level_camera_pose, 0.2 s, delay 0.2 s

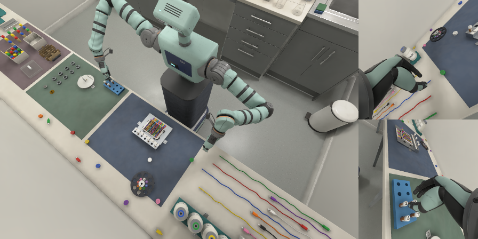R -512 913 710, 0 100 0, 16 0 -99, 21, tips 13 22 105, 20 56 105, 5 57 105. L 123 821 190, 0 100 0, 52 0 85, 7, tips 13 -25 104, 13 -53 106, 6 -37 62. Base. Camera 1012, -2 92 38, 100 2 0
R372728428500600500516500401021t500500500i500500500m500500500 L531705297500600500552500585007t500500500i500500500m500500500 B500500500

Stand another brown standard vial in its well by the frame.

R372738428500600500516500401022m500500501
